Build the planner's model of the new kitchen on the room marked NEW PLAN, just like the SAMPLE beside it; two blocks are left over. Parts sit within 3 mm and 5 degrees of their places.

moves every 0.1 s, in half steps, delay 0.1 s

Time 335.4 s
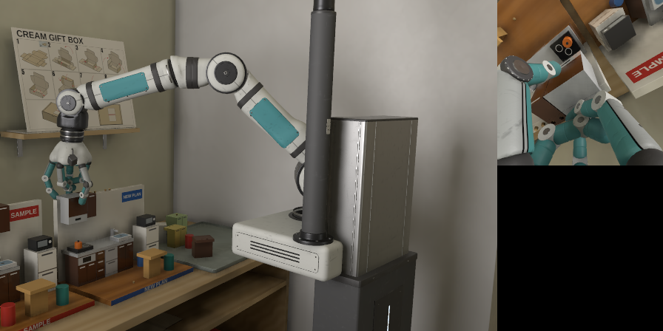C508 R381568591492600506417490555064t500450646i487504621m521529646r479528647l520507593e486484584

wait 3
R503498502
hold
hold
R504496500
hold
hold
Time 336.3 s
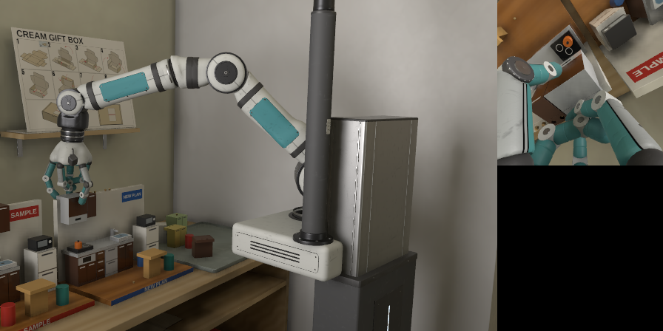C508 R381568591492600506417490555063t500451646i487504621m520528646r480528647l520507593e486484584

R503484499
R503468502
R509462512500498500500
R515466526500496500500
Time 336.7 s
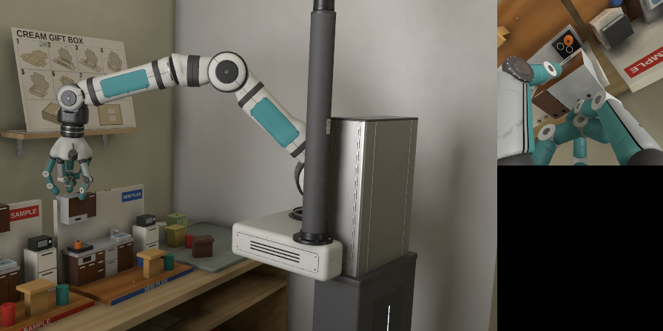C508 R381563592492600506417490555063t500451646i487504621m520528646r480528647l520507593e487483584

R525476544500494500500
R536486560498492499500
R546490573499488497500
R553490585501484498500
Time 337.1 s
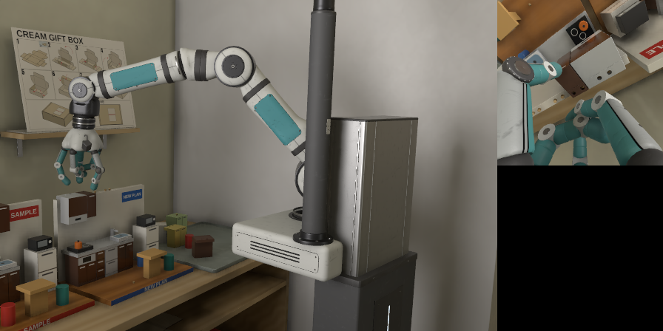C508 R387560602492600505414491551063t500451646i487504621m520528646r480528647l520507593e491480587

R561490595501480498500
R568490603500476496500
R567494608500474496500
R562502609500474496500
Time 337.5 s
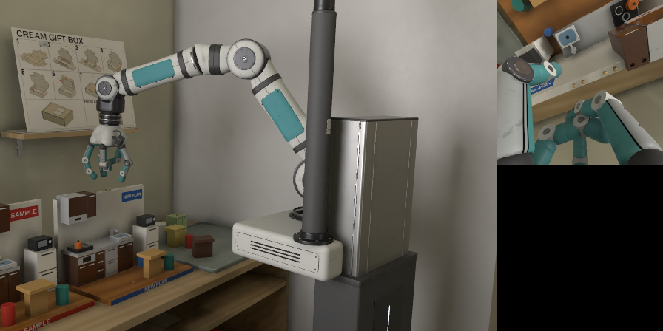C508 R402558626494600503406493534063t500451646i487504621m520528646r480528647l520507593e501474595

R557516609500472496500
R551528607500472496500
R543544605500472496500
R536558602499472497500
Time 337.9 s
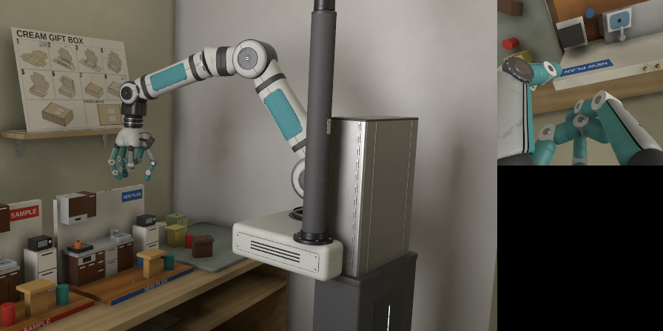C508 R413565649496600502401496513063t500451646i487504621m520528646r480528647l520507593e503475604

R529570601499472497500
R525576596499474497500
R521574591501476498500
R520570585501478498500
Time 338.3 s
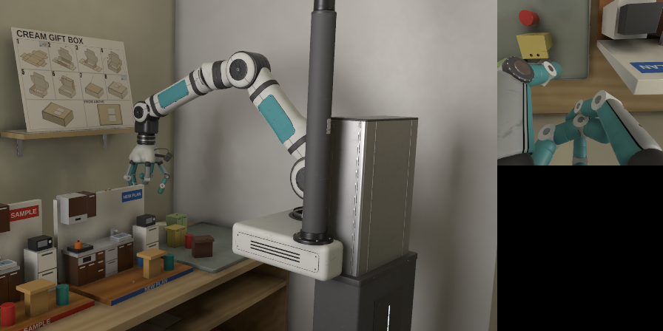C508 R417579668498600500400498496063t500451646i487504621m520528646r480528647l520507593e499481612

R519562575501482498500
R517554564501486498500
R512544552500490500500
R511538542500492500500
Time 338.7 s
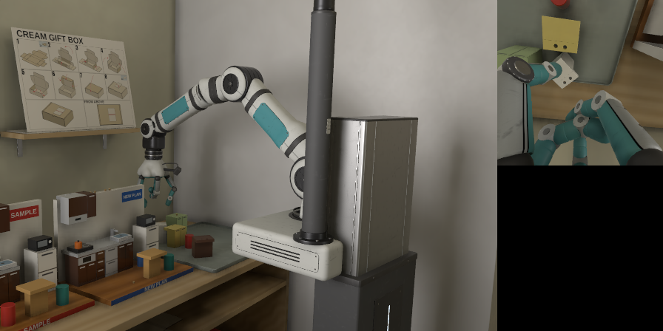C508 R421594685500600499402499482063t500451646i487504621m520528646r480528647l520507593e494492625

R507534530502494501500
R505534519502496501500
R502532508500498500500
R501526503
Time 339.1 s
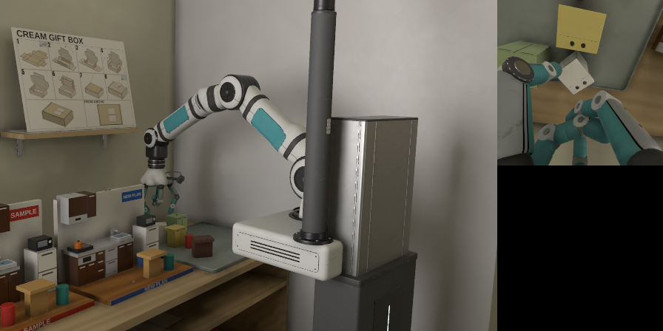C508 R422601690500600499402499478063t500451646i487504621m520528646r480528647l520507593e492497629

R503514499
R503502499
hold
hold
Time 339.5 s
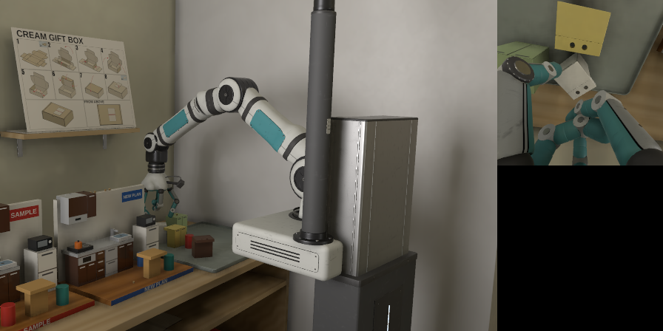C508 R422603690500600499402499479063t500451646i487504621m520528646r480528647l520507593e492498629

R502512501
R502524501
R503530499
R503526499
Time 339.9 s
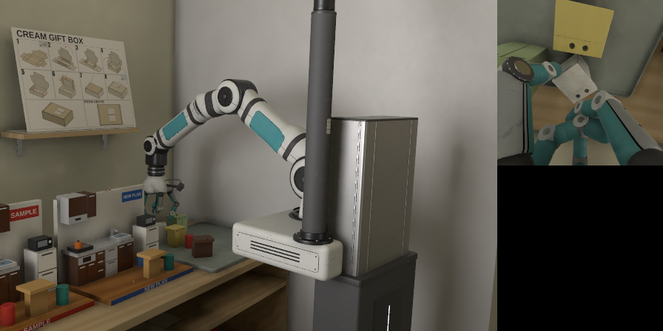C508 R422607690500600499402499479063t500451646i487504621m520528646r480528647l520507593e491499630

R503522499502500501500
R502514501
R501506498
hold
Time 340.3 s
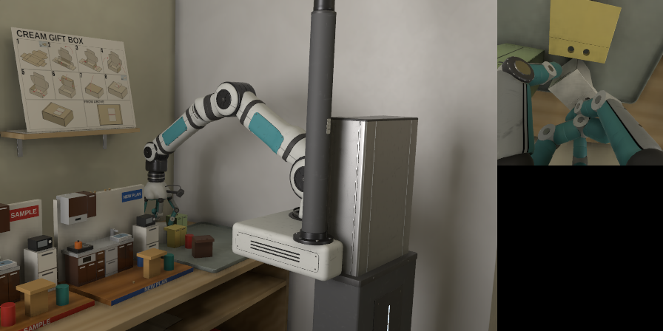C508 R421612690499600500402499479063t500451646i487504621m520528646r480528647l520507593e490501630

R503498499
hold
Rt500508500m496494501r504494501
hold
Rt500507500m496494501r504494501
Rm495493500r506493499
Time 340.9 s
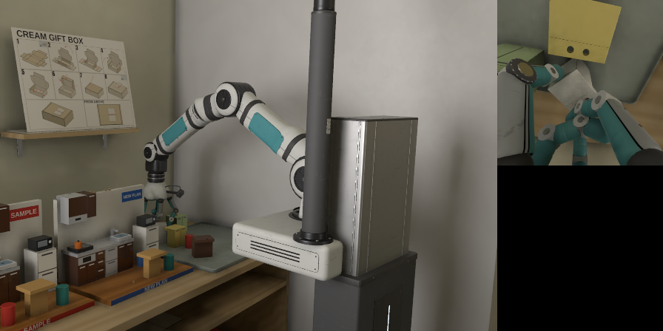C508 R422612690499600500402499479052t500457647i487504621m518524647r482523648l520507593e490501630

Rt500502500m495493499r506492498
Rt500505499m494492499r506492498
Rt500508498m494492498r506492498
Rt500511497m494491497r506491497
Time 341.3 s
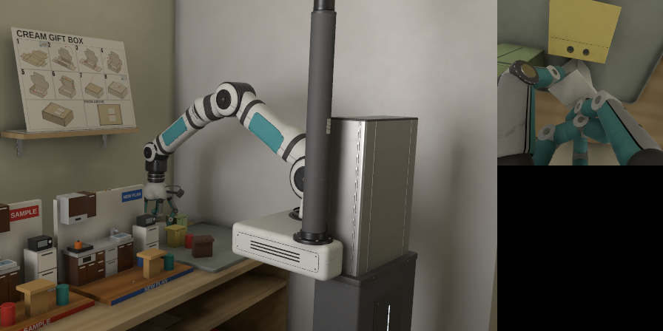C508 R422612690499600500402499479045t500457647i487504621m514520648r486520648l520507593e490501630

Rt500514496m493489495r506489496
Rt500516494m493487493r506488494
Rt500519493m494488493r506487493
hold
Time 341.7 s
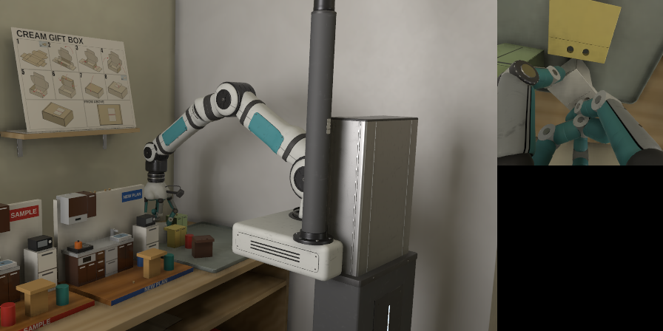C508 R422612690499600500402499479042t500457647i487504621m512518648r488518648l520507593e490501630

hold
R503484499t500504500m500497498r500497497
R503468499t500505500m500495497r499496497
R502454497500502500500t500507500m500494496
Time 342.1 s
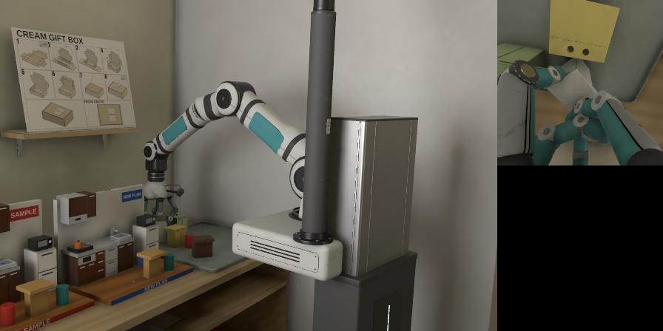C508 R422609690499600500402499479043t500456648i487504621m513518647r487519647l520507593e491500630

R501446494500504500500t500511499m499492496r500493497
R502436489500506500500t500514496m498491496r502492497
R503428483500510500500t500517494m498490497r503490497
R503418476500512500500
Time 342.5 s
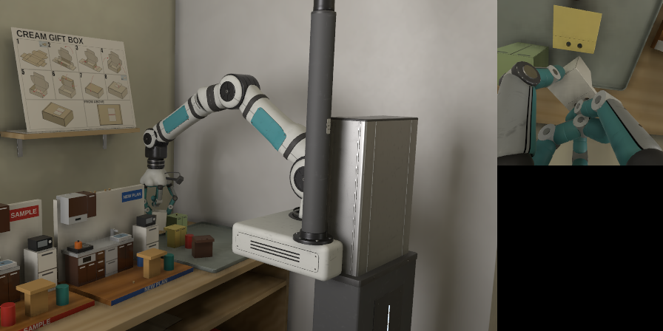C508 R422598688499600500402499482043t500456648i487504621m513518646r487518646l520507593e493495627

R506408468500516500500
R510408450500520500500t500504498m498497500r502497499
R513412430500522500500t500506497m497495499r502495498
R515422411498524499500t500508496m496493498r503493497
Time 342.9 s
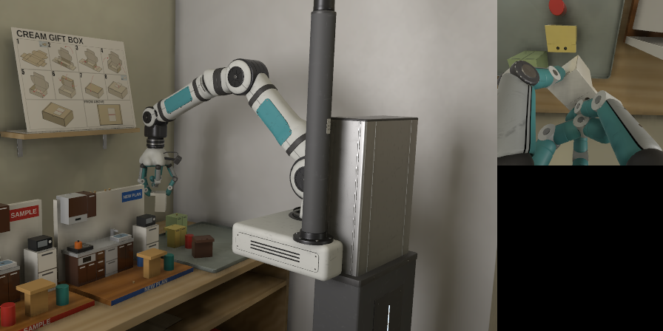C508 R423579679499600501400499495043t500456647i487504621m513519648r488519648l520507593e498485620

R517430400498526499500t500511496m496491496r503491496
R517438393500528500500t500514496m496490495r504489495
R514444391499530502500t500517495m498491495r504488494
R501452392497528501500
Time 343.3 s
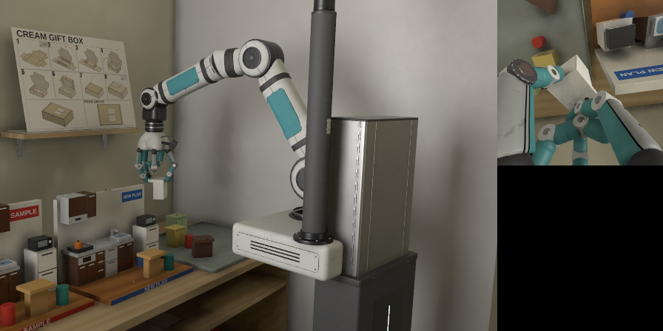C508 R426563654499600501402498519042t500456646i487504621m512518648r488518647l520507593e510471603

R483462398498526499500
R461474400498526499500t500505501m500497499r501498499
R445482400497526501500t500507500m499496498r501497498
R432492408499524502500t500510501m499494498r501495498
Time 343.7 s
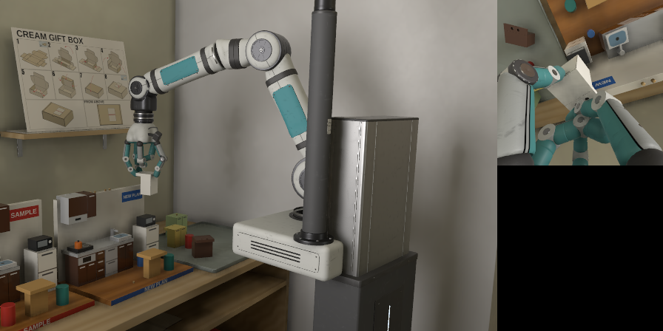C508 R419557634499600501406499535043t500456647i487504621m512518647r488518647l520507593e512469597

R428498422500520500500t500513498m498493497r502493497
R431504436500518500500t500516496m498491496r502491497
R439504446499514502500t500516493m497489495r503489496
R451502453499510502500
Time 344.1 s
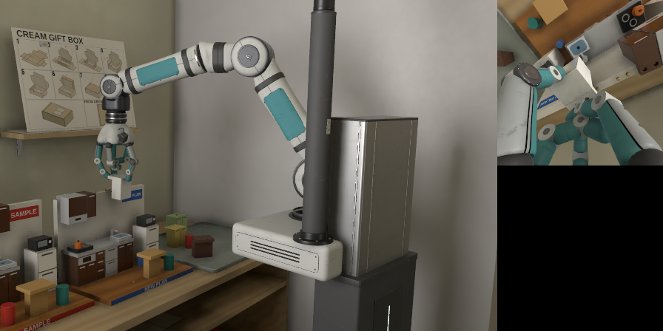C508 R403558618500600502413499549042t500457649i487504621m513518647r488519647l520507593e502473593

R460502461499508502500
R470508469499506502500t500504498m499497499r501496499
R478512475499504502500t500506497m499495498r501495497
R490518486499504502500t500508497m498493498r501493497
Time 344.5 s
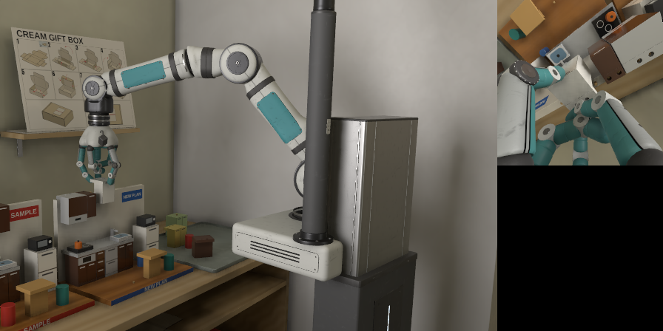C508 R394560609499600501416499554043t500456647i487504621m513518647r488518648l520507593e494478591

R499520494t500512496m498492497r501492495
R503514499t500515496m497490496r502490495
Rt500518495m497489495r502489495
hold
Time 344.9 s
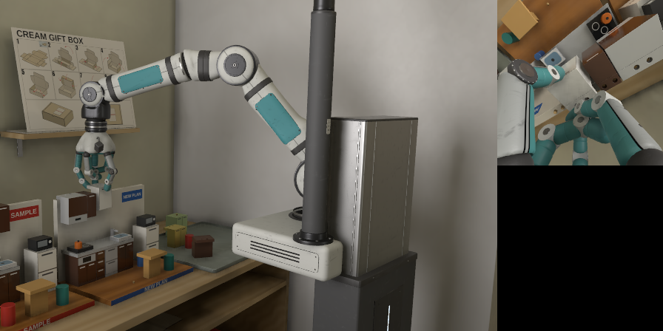C508 R393563609499600501417498555042t500456647i487504621m512518647r488518646l520507593e493479591

hold
R499502502498500499500t500505500m500498499r501498501
R493506503497502498500t500507500m500497498r502496501
R493508503497502498500t500510499m499495497r502495500
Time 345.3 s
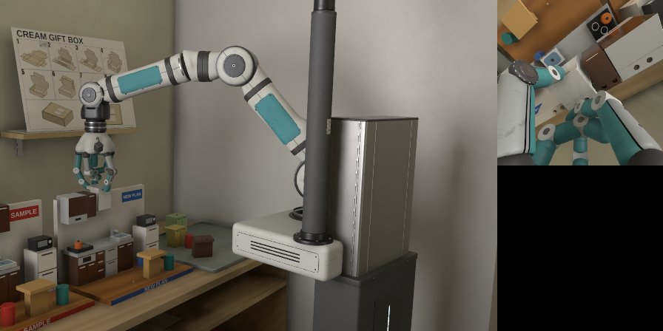C508 R393564609500600500417500556043t500456648i487504621m513519647r487519648l520507593e491480591

R497506501t500513498m499493497r503492498
R500506500497500501500t500515495m498491496r503490495
R502506501t500517493m497489495r501491495
R502506501
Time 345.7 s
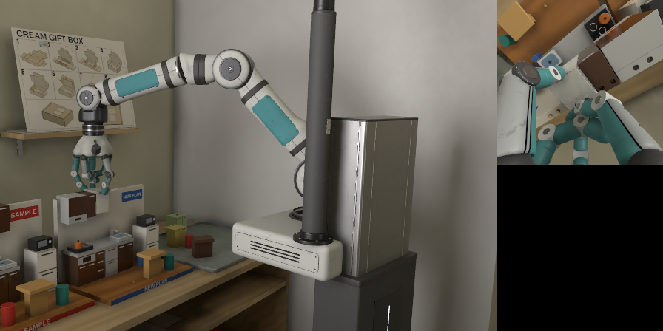C508 R392566609500600498417501556042t500457648i487504621m513519647r488518648l520507593e490481592

R503506499
Rt500504499m499497500r500496498
R503500502t500505499m499495499r500494497
Rt500507499m498493499r501492497
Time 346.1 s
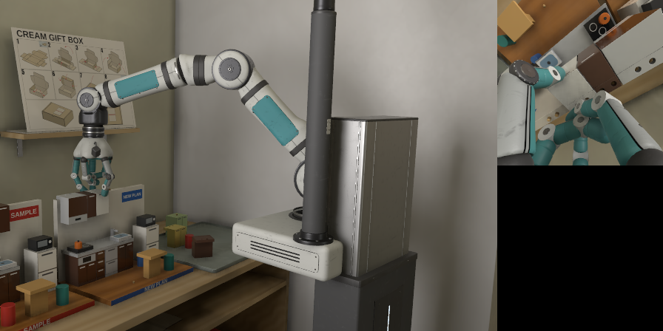C508 R392567609500600498417501556043t500456647i487504621m512519647r488519647l520507593e490481592

Rt500511498m498491498r501491496
Rt500497499m502498499r496500498
Rt500490499m504502499r493504499
Rt500484497m505505499r494504499
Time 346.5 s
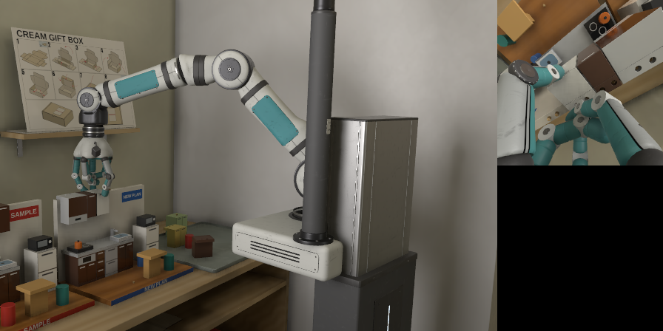C508 R392567609500600498417501556046t500452647i487504621m513518647r485518645l520507593e490482592

Rt500486498m505505499r495507500
Rt500497500m503506500r499505501
Rt500506501m501503500r501502501
Rt500508501m499501500r502500501
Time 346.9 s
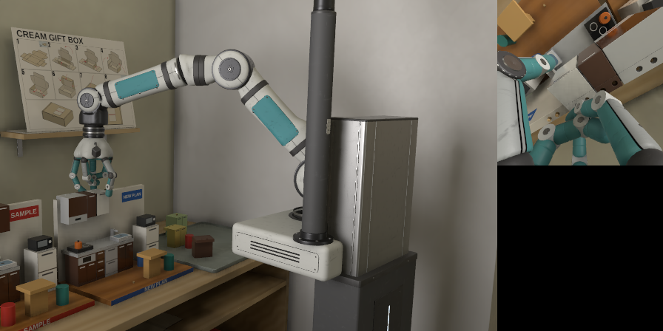C508 R392568609500600498417501556063t500441646i487504621m517523647r481524646l520507593e490481592

R503498499m499499500
Rr501499500
Rt500501500
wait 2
R503482499
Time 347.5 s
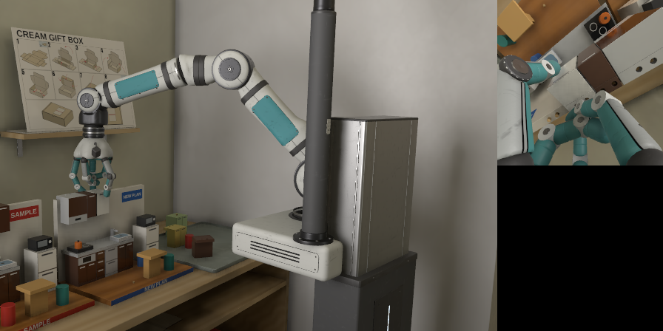C508 R392568609500600498417501556057t500448646i487504621m516523647r483523646l520507593e490481592

R503466502500498500500
R514458508500492500500t500501500
R525460516500482500500
R545474526502470501500
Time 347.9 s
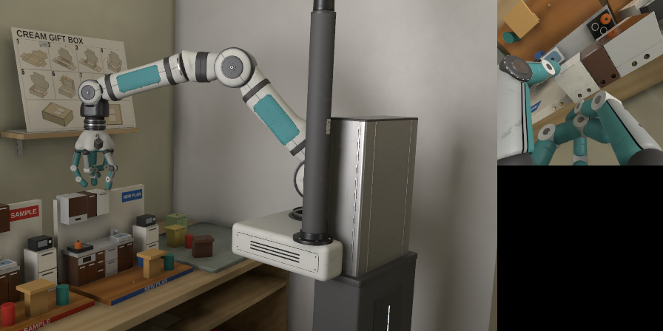C508 R394560611500600498414501550056t500449646i487504621m516523647r483523646l520507593e493479592

R563490535502458501500
R577502539500446500500
R583510540500436500500
R584518538500430500500
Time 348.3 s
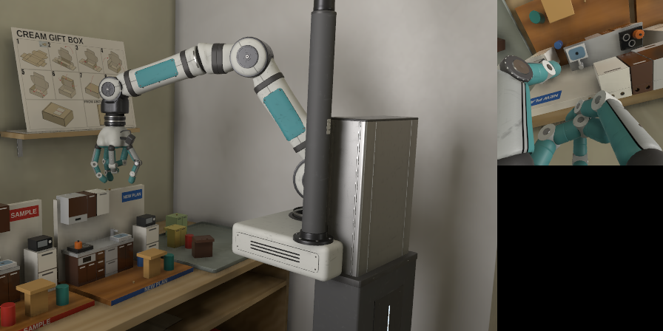C508 R409560619500600498401500513056t500449646i487504621m516523647r483523646l520507593e505472593

R580522538500428500500
R574526536502428501500
R568530535502428501500
R563534535500428500500
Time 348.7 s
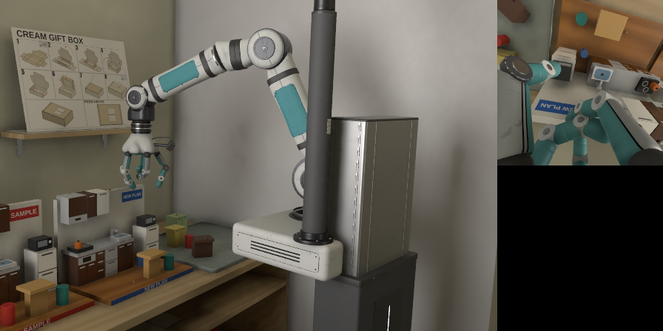C508 R425566627500600499408499460056t500449646i487504621m516523647r483523646l520507593e515467593

R562538536500426500500
R561540535502426501500
R560540532502428501500
R560542532503428499500
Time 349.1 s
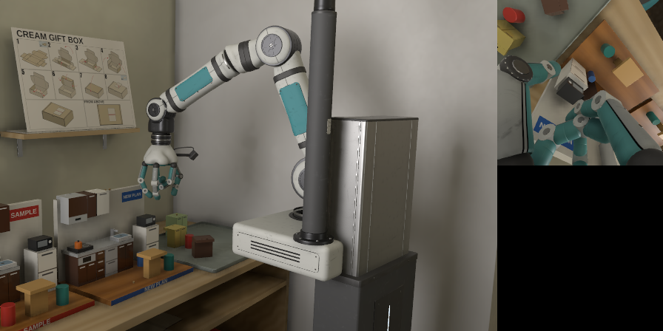C508 R436574633500600499437499422056t500449646i487504621m516523647r483523646l520507593e518466594

R561546535501428498500
R561548538500426500500
R563550539502428501500
R564550537502434501500
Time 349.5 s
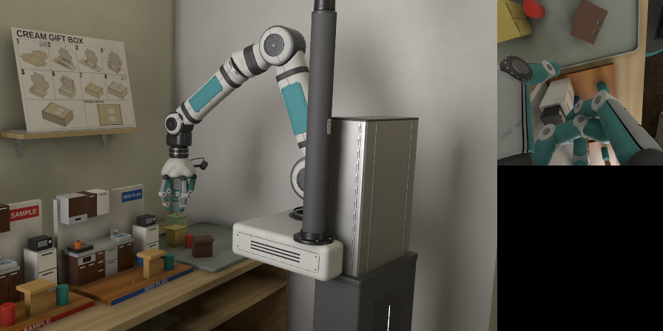C508 R451586642500600499493499400056t500449646i487504621m516523647r483523646l520507593e522465597

R561546535500440500500
R554542531500450500500
R545538526503462499500
R537532520503472499500
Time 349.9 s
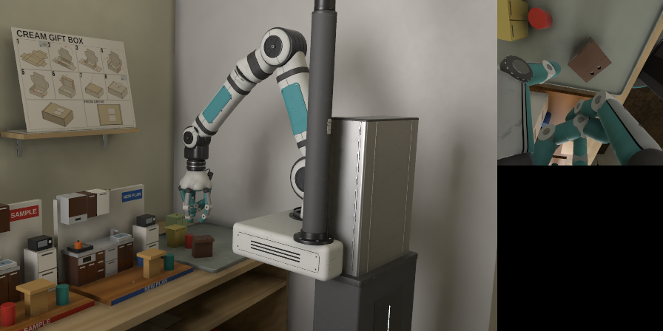C508 R462596649500600500530499405056t500449646i487504621m516523647r483523646l520507593e522466601

R530528516500478500500
R519528512500488500500
R508526505
R503514502
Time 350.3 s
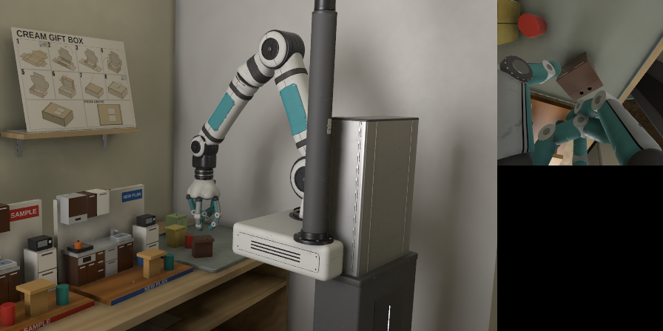C508 R466603652500600500540500408056t500449646i487504621m516523647r483523646l520507593e520467605

hold
R503498499
hold
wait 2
Rt500510501m505507500r495507500
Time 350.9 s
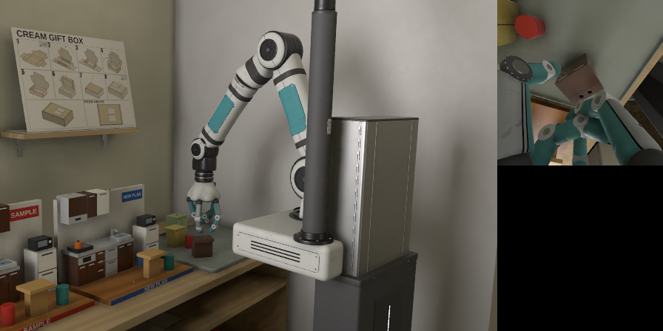C508 R466603652500600500540500408056t500449646i487504621m516523647r483523646l520507593e520468605

hold
Rt500508500m505507500r495507500
Rm506508500r494508500
Rm506508500r494509500
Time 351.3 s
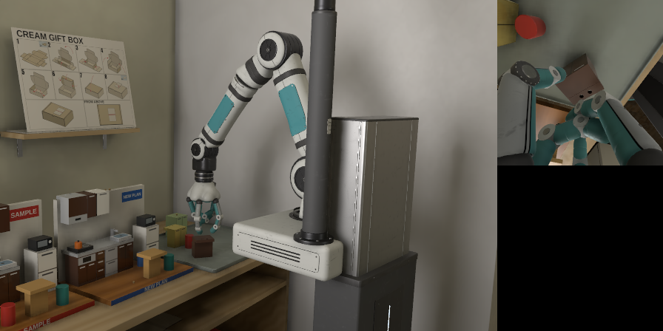C508 R466603652500600500540500408061t500458647i487504621m521529647r478530646l520507593e520468605

Rm506508500r495507500
hold
hold
hold
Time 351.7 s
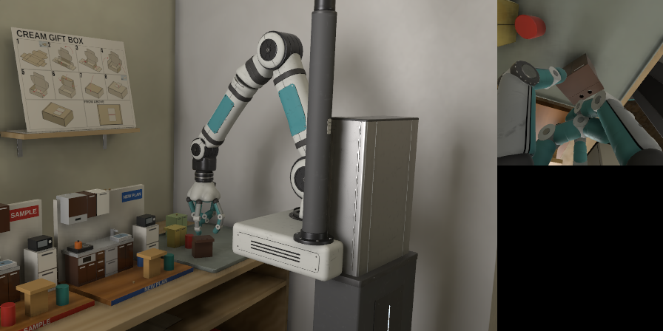C508 R466603652500600500540500408074t500459647i487504621m527538647r473538647l520507593e520468605

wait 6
R503512499500502500500
R503526499501506503500
R503530499
R504528500500504500500
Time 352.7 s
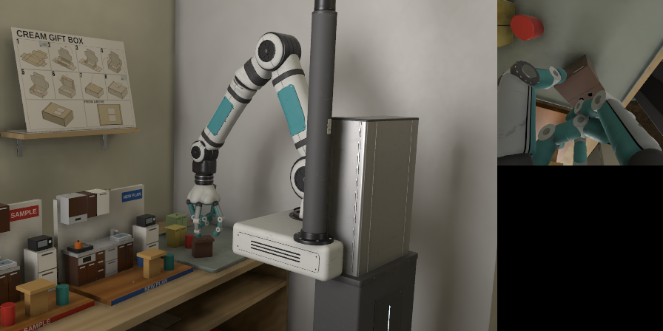C508 R466606651500600500538500408074t500459647i487504621m528538647r473538647l520507593e518469606

R504522500500502500500
R503516499
hold
hold
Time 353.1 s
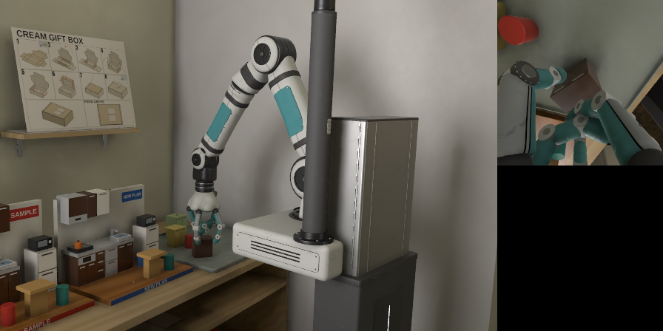C508 R466612652500600500537500407074t500459647i487504621m528538647r473538647l520507593e516470609

hold
Rt500513500m494492500r506492500
hold
Rm494492500r506492500
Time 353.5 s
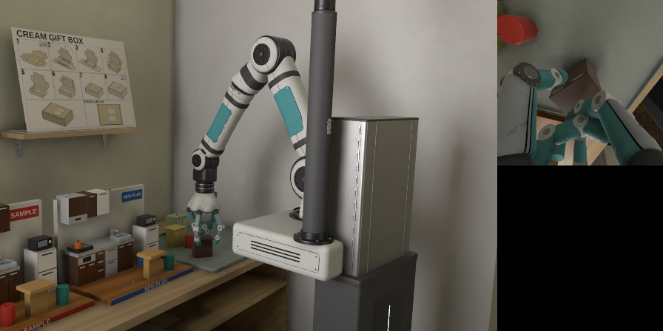C508 R467612651500600500537500407065t500465647i487504621m526535647r475535647l520507593e516470609

Rt500505500m496494500r504495500
Rt500507498m494491499r505492499
Rt500511497m494490499r506490499
Rt500514495m494489498r506489498
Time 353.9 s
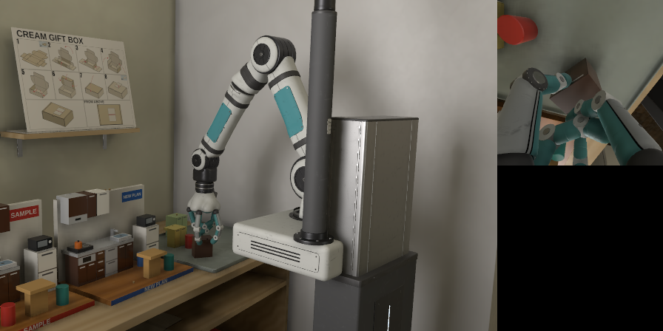C508 R467612651499600500537500407054t500468648i487504621m521530648r479530648l520507593e516470609

Rt500517493m494487496r506488497
Rt500519490r506487495
Rt500520490m495488496r504488496
hold
hold
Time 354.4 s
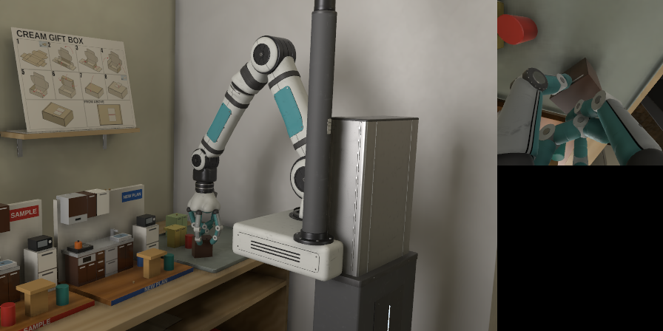C508 R467612651500600500537500407053t500469647i487504621m521530648r479530648l520507593e515470609

R500484500
R497466498500502500500
R488454493500510500500
R480450487500522500500
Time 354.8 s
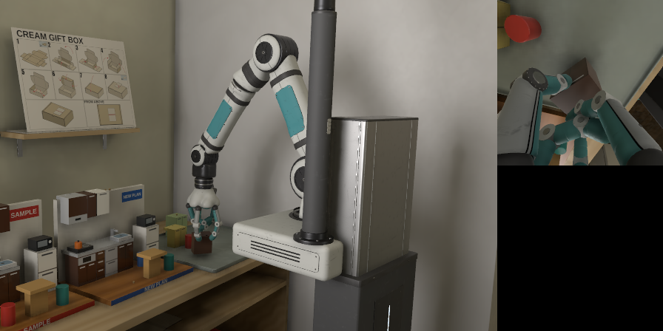C508 R465606651500600500534500406053t500470647i487504621m521531648r479530648l520507593e518468606

R467444482500538500500
R458438476502550501500
R453434473500560500500
R450432474499570502500
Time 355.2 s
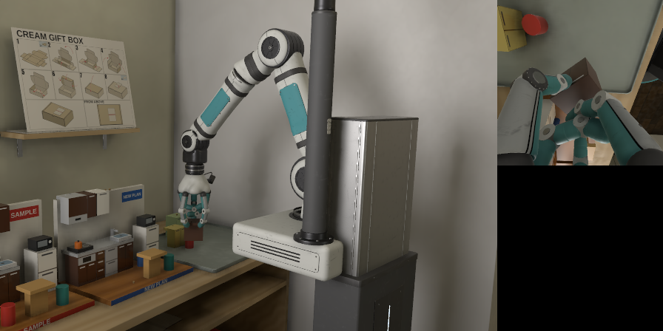C508 R458595647500600501505501400053t500470647i487504621m521531648r479530648l520507593e520467601

R450436474499574502500
R453440473499574502500
R456444473500576500500
R455446474500576500500
